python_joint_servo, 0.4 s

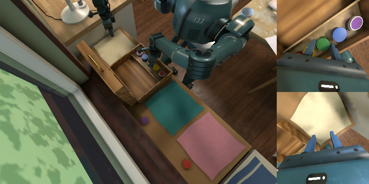R joints 134 70 -126 112 -75 91 -114, 394 -350 156, -1 -1 -100, -48 -87 1, 47. L joints 113 5 -111 116 -86 59 -117, 322 -54 58, 13 -12 -99, -71 -71 -1, 47. Torso joints 263. Base. Camera 635 324 829, -14 -33 -93, -77 63 -10
right.servo_j([2.343, 1.218, -2.197, 1.948, -1.305, 1.596, -1.984])
right.gripper.move(0.047)
left.servo_j([1.967, 0.092, -1.942, 2.025, -1.504, 1.036, -2.045])
left.gripper.move(0.047)
torso.move(0.263)
base.move(0.000, 0.000, 0.000)

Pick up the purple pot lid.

left.servo_j([2.012, 0.123, -1.875, 2.022, -1.422, 1.091, -2.092])
